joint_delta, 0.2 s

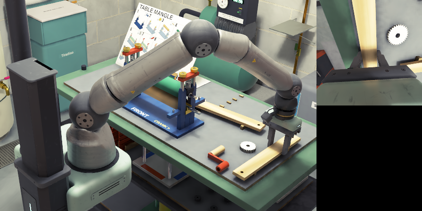R joints 51 47 23 84 -21 53 159, 524 -348 40, 0 0 -100, 1 100 0, 44. Torso joints 525. Base. Camera -645 -963 904, 62 61 -50, 71 -70 2

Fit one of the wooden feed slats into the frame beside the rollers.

R446488417500575487451490 T501 B500500500
